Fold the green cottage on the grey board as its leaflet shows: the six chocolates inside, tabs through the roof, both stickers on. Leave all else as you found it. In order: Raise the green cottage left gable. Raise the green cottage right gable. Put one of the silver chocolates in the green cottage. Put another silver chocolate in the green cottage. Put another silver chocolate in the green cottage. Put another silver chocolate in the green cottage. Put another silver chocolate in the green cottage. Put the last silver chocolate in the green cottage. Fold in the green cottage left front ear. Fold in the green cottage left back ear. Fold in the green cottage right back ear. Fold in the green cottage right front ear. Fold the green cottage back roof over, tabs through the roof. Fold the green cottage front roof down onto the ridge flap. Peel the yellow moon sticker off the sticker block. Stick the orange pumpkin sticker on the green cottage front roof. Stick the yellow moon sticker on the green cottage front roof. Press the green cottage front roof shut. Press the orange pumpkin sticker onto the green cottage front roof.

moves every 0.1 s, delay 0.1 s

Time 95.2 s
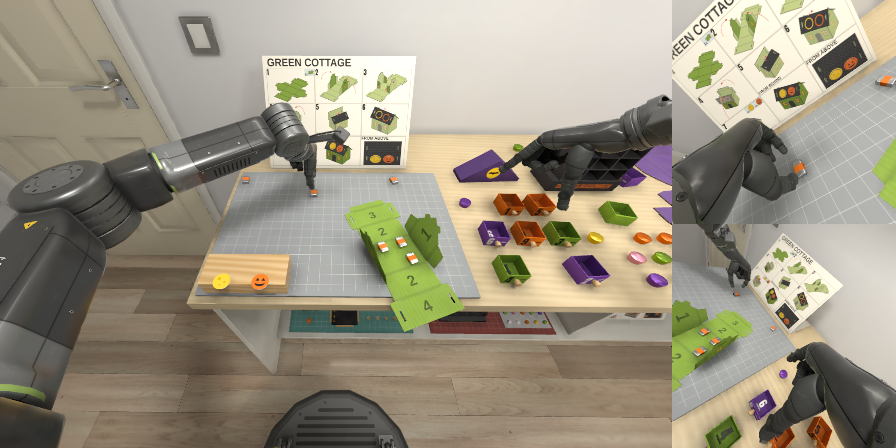C550 R595578339487599493451500587072t515488623i515606624m506544575r490540566l479539560e638554252 L489608380507600500498500400019t515477624i515430625m507457574r490459566l479461559e422560306 E500545

L499499499
L499502499500498500500t500506500i500494500
L499507500500495500500
L500513499500495500500
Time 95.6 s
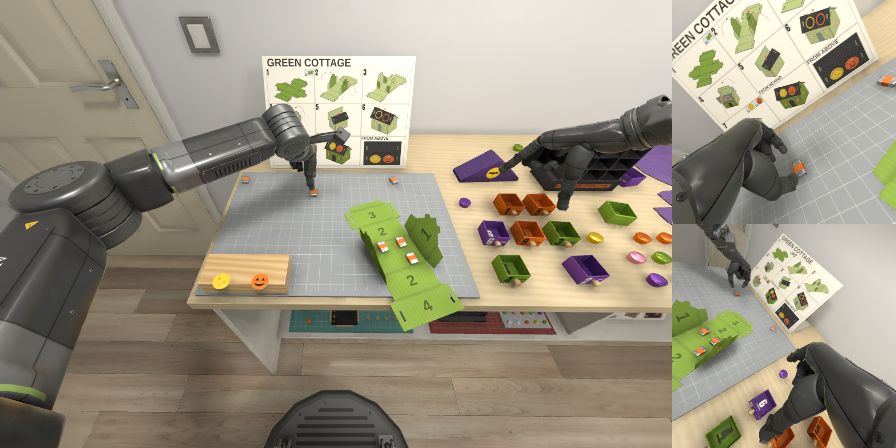C550 R595578339487599493451500587072t515488623i515606624m506544575r490540566l479539560e638554252 L489609380507600500501500400024t515481624i515426625m507457574r490459566l479461559e422560306 E500545

L500516499500496500500
L499516499
L498516499
L498511499
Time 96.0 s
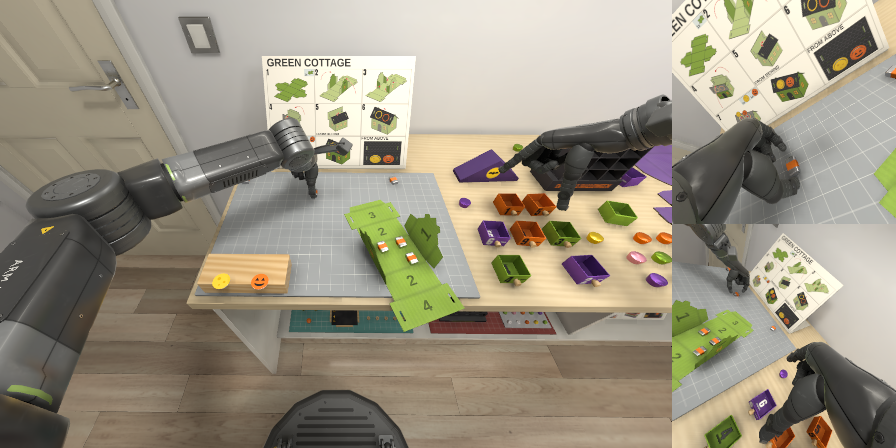C550 R595578339487599493451500587072t515488623i515606624m506544575r490540566l479539560e638554252 L489616380506600500505500400027t515483624i515424625m507457574r490459566l479461559e423564306 E500545

L499505499
hold
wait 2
Lt500494500i499505500
hold
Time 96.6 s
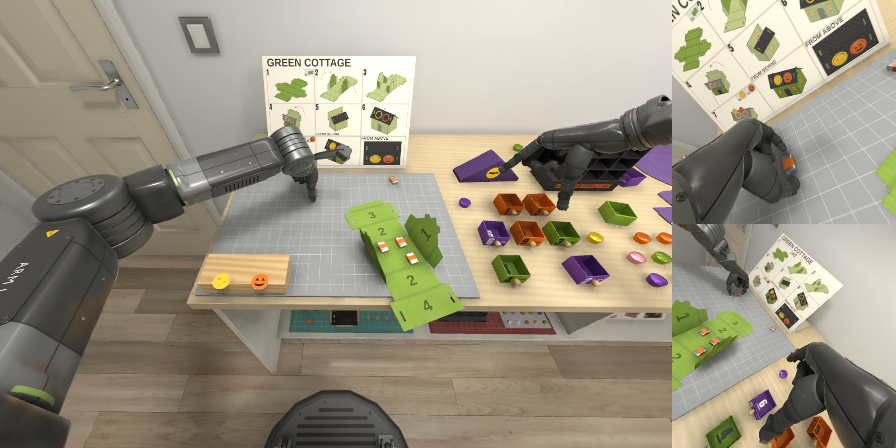C550 R595578339487599493450500587072t515488623i515606624m506544575r490540566l479539560e638554252 L489618380507600500505500400027t515483624i515424625m507457574r490459566l479461559e424565306 E500545

Li500505500
Lt500496500i500505500
Lt500496500i500505500
Lt500496500i500505500
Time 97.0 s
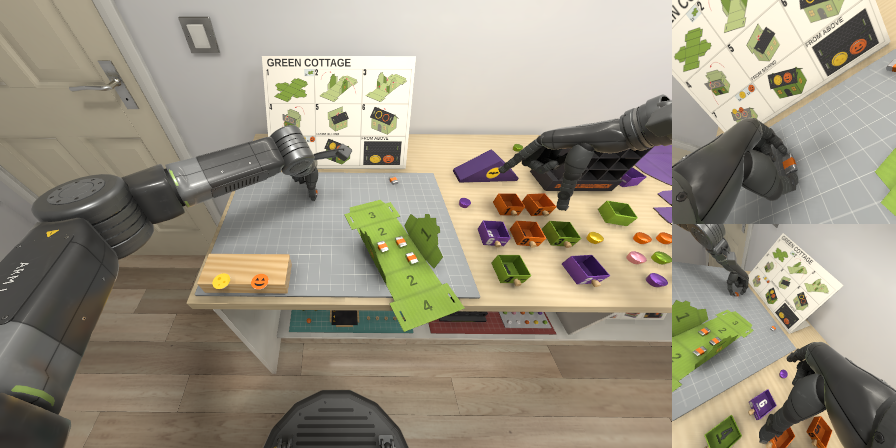C550 R595578339487599493451500587072t515488623i515606624m506544575r490540566l479539560e638554252 L489618380507600500505500400018t515476624i515429625m507457574r490459566l479461559e424565306 E500545

Lt500496500i500506500
Lt500496500i501506500
Lt500500499i500502500
Lt500496499i501506499
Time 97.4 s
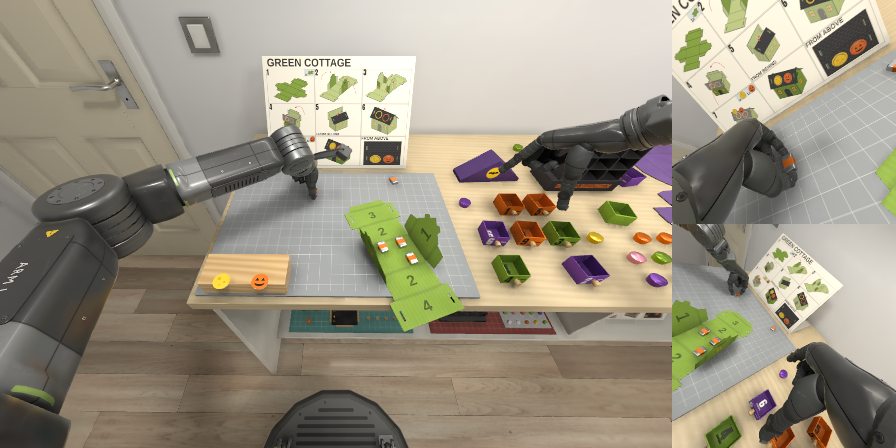C550 R595578339487599493450500587072t515488623i515606624m506544575r490540566l479539560e638554252 L489618380507600500505500400013t515473625i515433626m507457574r490459566l479461559e423565306 E500545

Lt501491498i502509497m500500497r500500497l500500498
Lt501488497i502512496
L499496499m500500497l501500497
L499490499t501488497i501511497m500500497r500500497l501499497
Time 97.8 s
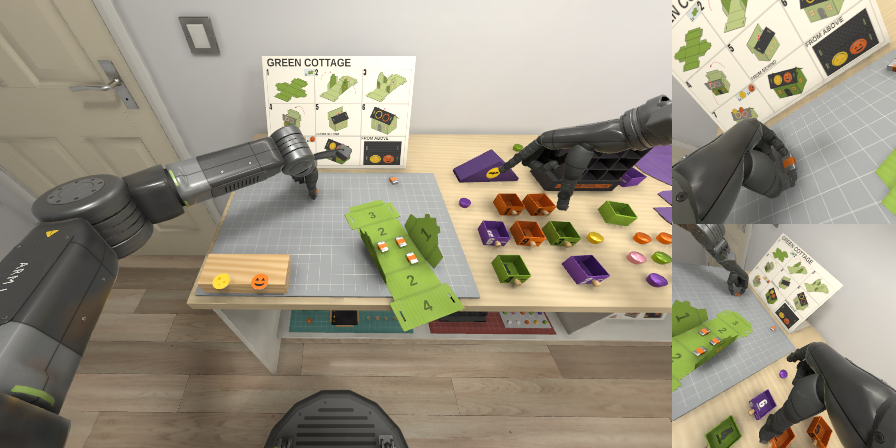C550 R595578339487599493450500587072t515488623i515606624m506544575r490540566l479539560e638554252 L489618380506600500505500400011t515472624i516435625m507457571r490459563l479461557e424565306 E500545

L499481500m500500497e499488501
L500472499m500500497r500500497l500500498
L500473499m500500497r499500497l500500498
L499485499
